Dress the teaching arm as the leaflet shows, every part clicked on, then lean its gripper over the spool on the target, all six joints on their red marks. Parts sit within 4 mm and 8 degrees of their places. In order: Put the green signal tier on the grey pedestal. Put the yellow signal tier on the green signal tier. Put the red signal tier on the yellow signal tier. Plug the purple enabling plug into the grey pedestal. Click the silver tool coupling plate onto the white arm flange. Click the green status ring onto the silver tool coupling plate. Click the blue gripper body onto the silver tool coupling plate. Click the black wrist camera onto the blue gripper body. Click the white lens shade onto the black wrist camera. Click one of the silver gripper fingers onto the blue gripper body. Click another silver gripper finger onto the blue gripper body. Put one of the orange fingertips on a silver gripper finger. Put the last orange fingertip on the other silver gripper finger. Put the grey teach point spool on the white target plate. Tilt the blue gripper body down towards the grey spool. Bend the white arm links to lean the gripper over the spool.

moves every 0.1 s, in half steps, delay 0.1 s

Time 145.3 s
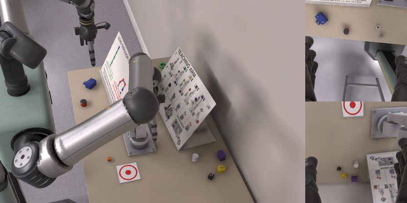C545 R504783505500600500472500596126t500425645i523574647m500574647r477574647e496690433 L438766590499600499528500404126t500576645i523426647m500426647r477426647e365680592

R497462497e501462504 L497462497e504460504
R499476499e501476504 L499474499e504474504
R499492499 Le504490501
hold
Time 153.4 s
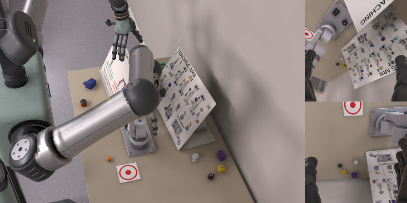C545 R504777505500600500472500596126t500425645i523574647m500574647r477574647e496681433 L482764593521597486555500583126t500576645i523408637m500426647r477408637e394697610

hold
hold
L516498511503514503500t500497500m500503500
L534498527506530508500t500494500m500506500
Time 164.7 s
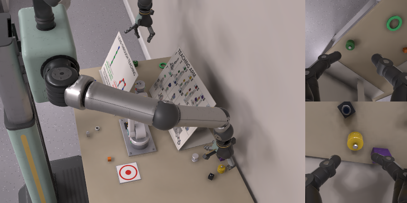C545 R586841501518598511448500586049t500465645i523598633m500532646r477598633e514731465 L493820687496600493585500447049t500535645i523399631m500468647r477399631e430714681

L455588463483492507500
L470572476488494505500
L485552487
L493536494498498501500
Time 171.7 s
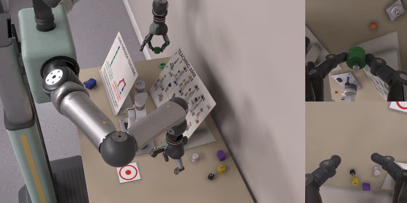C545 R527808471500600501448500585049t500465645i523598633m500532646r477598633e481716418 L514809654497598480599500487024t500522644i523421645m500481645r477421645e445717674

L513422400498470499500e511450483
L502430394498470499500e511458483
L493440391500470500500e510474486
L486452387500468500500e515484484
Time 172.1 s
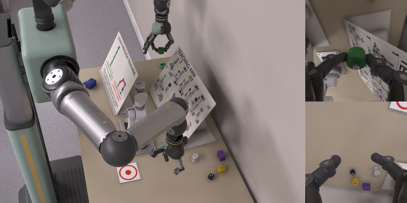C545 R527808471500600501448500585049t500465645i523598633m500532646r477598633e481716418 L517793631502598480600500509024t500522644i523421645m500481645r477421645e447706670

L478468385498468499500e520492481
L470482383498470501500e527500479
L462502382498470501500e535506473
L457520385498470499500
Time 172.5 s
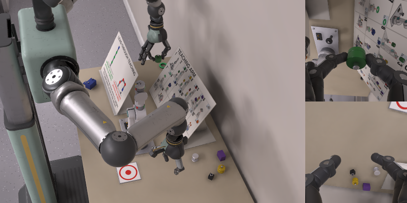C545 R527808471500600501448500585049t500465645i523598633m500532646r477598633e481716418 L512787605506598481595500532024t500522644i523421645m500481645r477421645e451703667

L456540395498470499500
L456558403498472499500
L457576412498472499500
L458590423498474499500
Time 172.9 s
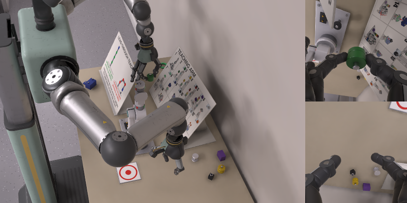C545 R527808471500600501448500585049t500465645i523598633m500532646r477598633e481716418 L503798582511598483585500552024t500522644i523421645m500481645r477421645e461708659

L464598437498476499500e543562452
L470604447500478500500e540566451
L479594467500482500500e525574466
L485580481498488499500e509570484
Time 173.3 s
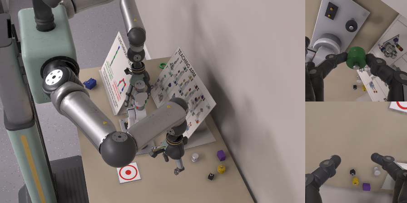C545 R527808471500600501448500585049t500465645i523598633m500532646r477598633e481716418 L496819569513598485575500566024t500522644i523421645m500481645r477421645e471722648

L492558493498494499500e500554492
L496534499e499530496
L498516501
hold
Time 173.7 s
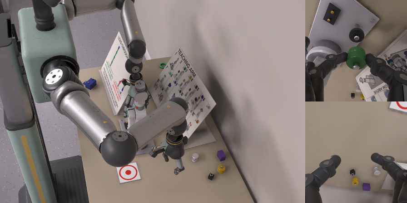C545 R527808471500600501448500585049t500465645i523598633m500532646r477598633e481716418 L494831567514598485572500570024t500522644i523421645m500481645r477421645e472733645

hold
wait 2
L498498501500498500500
L499498504
hold
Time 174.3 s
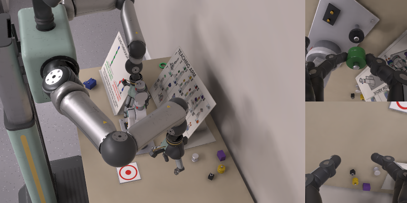C545 R527808471500600501448500585049t500465645i523598633m500532646r477598633e481716418 L495831567514598485571500570024t500522644i523421645m500481645r477421645e472734645

hold
hold
L488504507
L478510512502500501500
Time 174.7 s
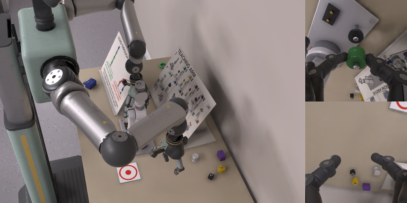C545 R527808471500600501448500585049t500465645i523598633m500532646r477598633e481716418 L495831568514598485571500570024t500522644i523421645m500481645r477421645e472734645

L482520511
L492528506
L498526501
L498520499
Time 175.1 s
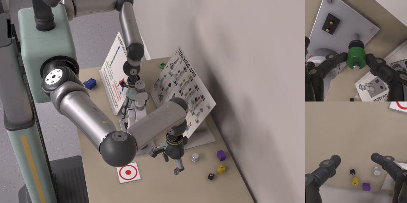C545 R527808471500600501448500585049t500465645i523598633m500532646r477598633e481716418 L492836570514598486571500570024t500522644i523421645m500481645r477421645e471736647

L498516499
L498512501
hold
hold
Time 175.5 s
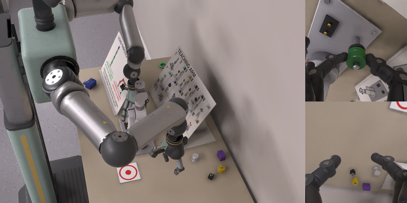C545 R527808471500600501448500585049t500465645i523598633m500532646r477598633e481716418 L492839569514598486571500570024t500522644i523421645m500481645r477421645e471739646

hold
L496506501
L498514501
L495518503
L495522503499500502500
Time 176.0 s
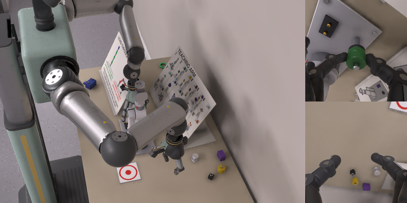C545 R527808471500600501448500585049t500465645i523598633m500532646r477598633e481716418 L492840569514598486571500570024t500522643i523421645m500480645r477421645e470740646

L495522503
hold
hold
L495512503
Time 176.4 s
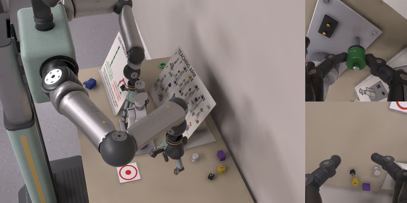C545 R526808471500600501448500585049t500465645i523598633m500532646r477598633e481716418 L492840569514598485571500570024t500522643i523421645m500480645r477421645e470740646

L495504503
L495498503
L495492503
L495492503
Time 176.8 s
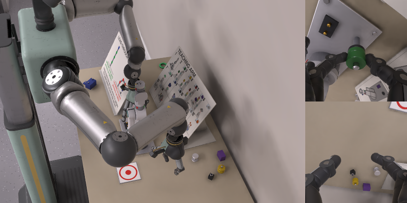C545 R527808471500600501448499585049t500465645i523598633m500532646r477598633e481716418 L492840569513598485571501570024t500522643i523421645m500480645r477421645e470740646

L495492503
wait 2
L495496503t500473488i500501500m500540477r500501500
L495498503t500490497m500515495
Lt500501500i500499500m500500501r500499500
Li500499500r500499500
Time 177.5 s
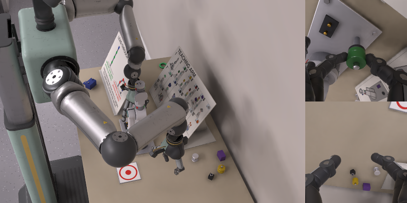C545 R527808471500600501448500585049t500465645i523598633m500532646r477598633e481716418 L492840569513598485571501570025t500523644i523422645m500480646r477422645e470740646

Lm500500499
L498496501t500500499m500500499
L498474501t500502500m500498499
L492454498t500505500i500492496m500493500r500492496e506466500
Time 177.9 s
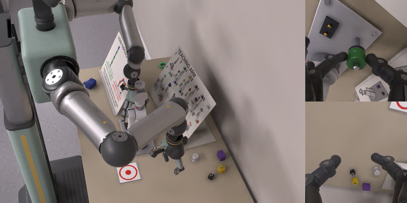C545 R527808471500600501448500585049t500465645i523598633m500532646r477598633e481716418 L492840569513598486571501570029t500525644i523421645m500478646r477421645e470740646

L458454487503490503500t500506501i500487492r500487492
L421468478507480506500t500504501i500486492r500486492
L396498477509472511500i500487491r500487491e529502446
L384528488511466514500t500502501i500489491m500497501r500489491e532504434
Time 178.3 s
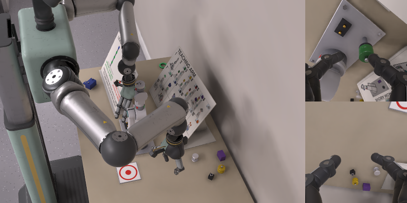C545 R527808471500600501448500585049t500465645i523598633m500532646r477598633e481716418 L483831567512599489566501575040t500530644i523410639m500472646r477410639e473735644

L387538516512462516500t500504500i500495496m500496500r500495496e523504452
L395534546511458520500m500496500e507498483
L418516578508454521500t500503500i500496497r500496497e482494540
L439500605508454523500i500496496r500496496e456488591
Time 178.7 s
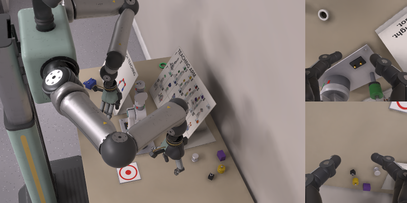C545 R527808471500600501448499585049t500465645i523598633m500532646r477598633e481716418 L459838570502600499542500591046t500533645i523402633m500469646r477402633e477735634

L460488622506456523500i500496497e430478621
L476484622504460522500i500496496r500496496
L484498604501466517500r500498498
L488514576501476511500i500498498
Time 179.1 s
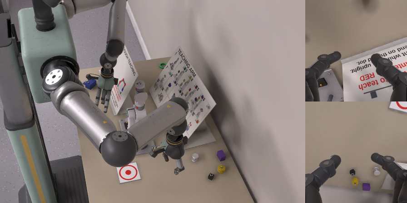C545 R527808472500600501448500585049t500465645i523598633m500532646r477598633e481716418 L449836595485599501510500600049t500534645i523399631m500467646r477401633e463731658

L491524543502486507500
L497528516
L499518504501500502500r500495495
hold
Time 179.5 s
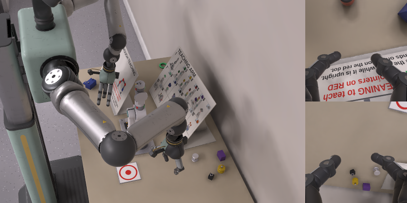C545 R527808471500600501448500585049t500465645i523598633m500532646r477598633e481716418 L447841605479598500498500600049t500534645i523397629m500467646r477403634e454733667

hold
R523512515
R552526528501500496500
R580540540502500494500e561490554
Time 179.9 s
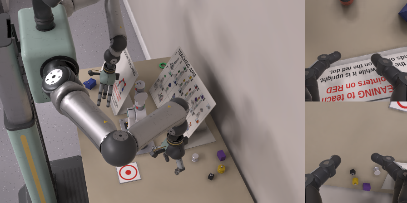C545 R529809472500600501448500585049t500465645i523598633m500532646r477598633e483715419 L447841605479598500498500600049t500534645i523397629m500467646r477402633e454733667

R596546549505500491500e568498566
R603546554507500490500e565506569
R604546552508500488500
R604542552506500487500
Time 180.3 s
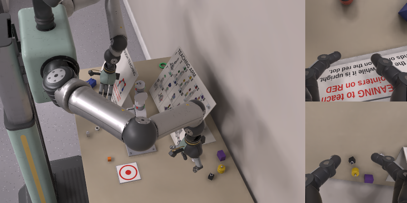C545 R549819482505600504448499585049t500465645i523598633m500532646r477598633e497715433 L448841605479598500498500600049t500534645i523397629m500467646r477402633e454733667

R605542552506500487500
R604542552506500487500
R602546551507500490500
R580546540505500491500
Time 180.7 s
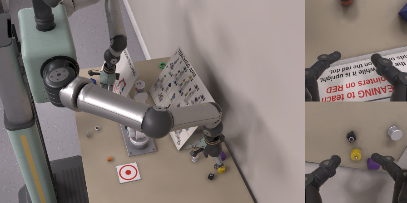C545 R572829493513599508448500585049t500465645i523598633m500532646r477598633e509722450 L447841605479598500498500600049t500534645i523397629m500467646r477402633e454733667

R556546529502500492500
R529540515502500494500
R509530505
R501516498e502510513
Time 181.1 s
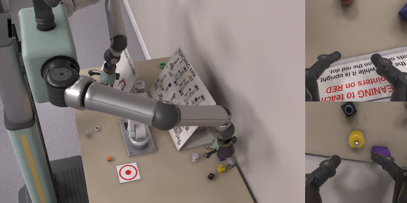C545 R586840500517598511448500585049t500465645i523598633m500532646r477598633e514731464 L447841605479598500498500600049t500534645i523397629m500467646r477402633e454733667

hold
hold
hold
hold
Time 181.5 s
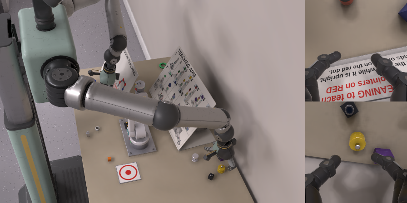C545 R586842500518598511448500585049t500465645i523598633m500532646r477598633e514732465 L447841605479598500498500600049t500534645i523397629m500467646r477402633e454733667

hold
R494512500
R491526502
R489532501
R489530501
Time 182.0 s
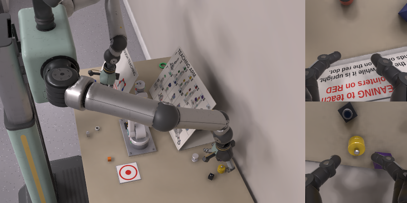C545 R585846500518598511448500585049t500465645i523598633m500532646r477598633e514734466 L447841605479598500498500600049t500534645i523397629m500467646r477402633e454733667

R494526500
R496522499t500502500m500499500
R498514499t500501500
R498508501t500509498i500503497m500487497r500503497
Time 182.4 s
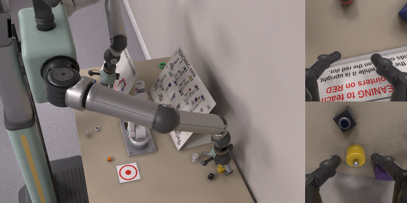C545 R585852500518598511448500585048t500466645i523598633m500532646r477598633e514738467 L447841605479598500498500600049t500534645i523397629m500467646r477402633e454733667

Rt500502500i500504496m500499500r500504496
Rt500503500m500496500
Rt500512497i500502498m500484496r500502498
Rt500501501i500505496m500500501r500505496
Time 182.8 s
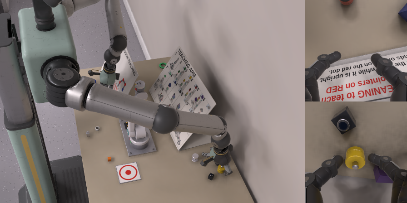C545 R585853501518598511448500585039t500470645i523598633m500527646r477598633e514739468 L447841605479598500498500600049t500534645i523397629m500467646r477402633e454733667

Rt500502500m500500501
Rt500508498i500504496m500489497r500504496
Rt500523491i500499500m500466484r500499500
Rt500534483i500496504m500453469r500496504
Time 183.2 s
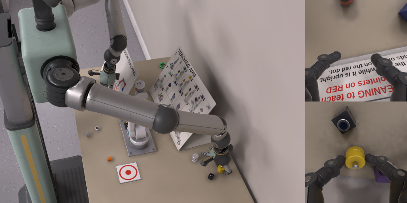C545 R585853501518598511448500585027t500475644i523600632m500520645r477600632e514739468 L447841605479598500498500600049t500534645i523397629m500467646r477402633e454733667

Rt500535482i500495504m500454468r500495504
Rt500535482i500495504m500454469r500495503
Rt500534483i500495504r500495504
Ri500495503r500494504
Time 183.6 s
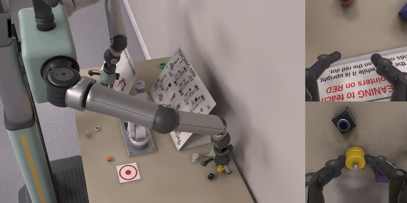C545 R585853501518598511448500585024t500477643i523593637m500519645r477592638e514739468 L447841605479598500498500600049t500534645i523397629m500467646r477402633e454733667

Rr500493504
R496494499502502501500r500496503
R494472498r500496502
R491446495500504500500
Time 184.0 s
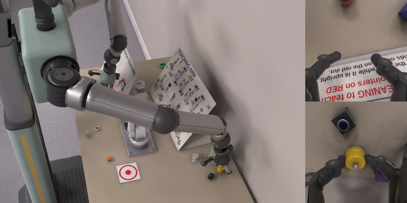C545 R584852500517598511449499586024t500477643i523585643m500519645r477587641e514739467 L447841605479598500498500600049t500534645i523397629m500467646r477402633e454733667

R474416488500508500500r500501499
R455392484500512500500e481428430
R443382487500516500500e475426430 Le500500500
R437384496499518502500e473436444
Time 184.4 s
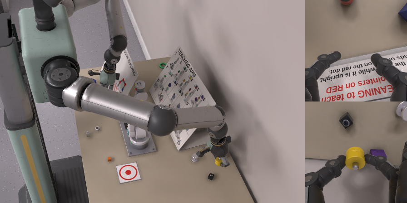C545 R578832498519598510455500589024t500477643i523584643m500519645r477583644e511727455 L447841605479598500498500600049t500534645i523397629m500467646r477402633e454733667

R435384510499520502500e475446457
R434386524499522502500e479452471
R436390539499522502500e490454493
R436398552498524501500e498452512
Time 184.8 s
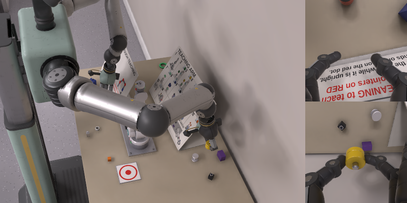C545 R564808501520598507469499595024t500477643i523584643m500519645r477584643e505714443 L447841605479598500498500600049t500534645i523397629m500467646r477402633e454733667

R436406567498526501500e507442533
R433414578499526502500e511426555
R430428588499528502500e512420572
R426444595499530502500e511422589
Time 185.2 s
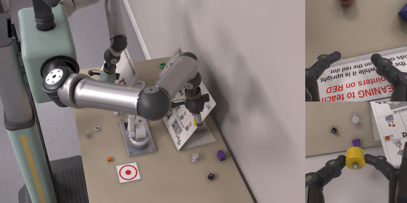C545 R551788516522598503488499599024t500477643i523584643m500519645r477584643e504701448 L447841605479598500498500600049t500534645i523397629m500467646r477402633e454733667

R421466597499528502500e511436602
R418486599499528502500e509446609
R415508596499530502500e513470610
R412526591499530502500e514492613
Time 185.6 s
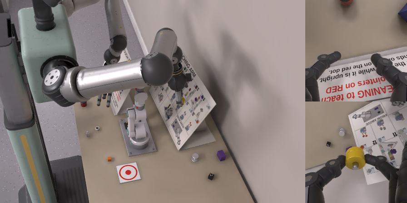C545 R534783538521598498509500600024t500477643i523584643m500519645r477584643e506686468 L447841605479598500498500600049t500534645i523397629m500467646r477402633e454733667

R413544583502528501500e507498615
R413558574502528501500e504510614
R414570566500528500500
R418578557500526500500
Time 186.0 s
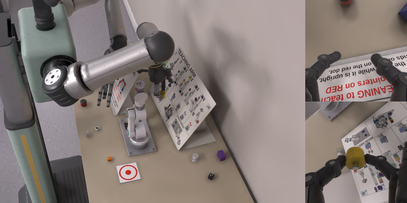C545 R515794556520598493531500595024t500477643i523584643m500519645r477584643e508685494 L447841606479598500498500600049t500534645i523397629m500467646r477402633e454733667

R421586547502524501500
R426592538502522501500
R442586527502518501500e495566572
R460570515502512501500e496554547
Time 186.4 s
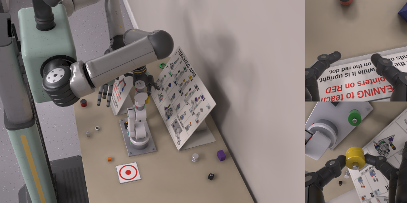C545 R499813566518598490547501588024t500477643i523584643m500519645r477584643e509700516 L447841606479598500498500600049t500534645i523397629m500467646r477402633e454733667

R477552506e504554520
R490536499502502501500
R499518498
hold
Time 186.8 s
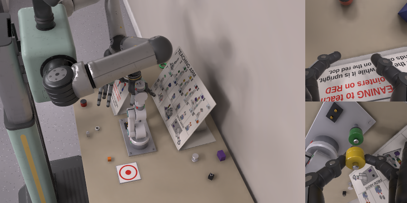C545 R495824568517598489551500586024t500477643i523584643m500519645r477584643e509710522 L447842606479598500498500600049t500534645i523397629m500467646r477402633e454733667

R499498498
hold
hold
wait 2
R499498496
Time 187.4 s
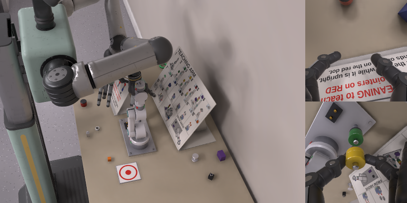C545 R495824568517598490551500586024t500477643i523584643m500519645r477584643e510711522 L447841606479598500498500600049t500534645i523397629m500467646r477402633e454733667

hold
hold
hold
R494520505
R493538508
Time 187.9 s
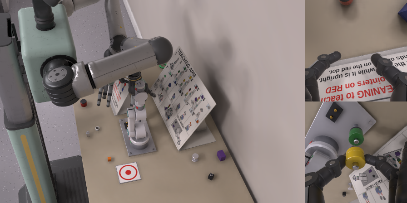C545 R495824567517598490551500586024t500477643i523584643m500519645r477584643e510711522 L447841606479598500498500600049t500534645i523397629m500467646r477402633e454733667

R494536507
R498524501
R499516498
R499510498
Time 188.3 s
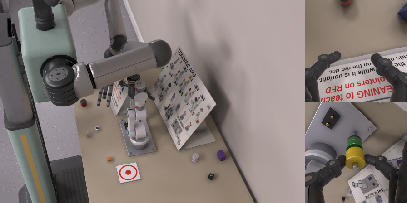C545 R494831569517598489551500586024t500477643i523584643m500519645r477584643e509716525 L447842606479598500498500600049t500534645i523397629m500467646r477402633e454733667

R499510498
hold
hold
hold
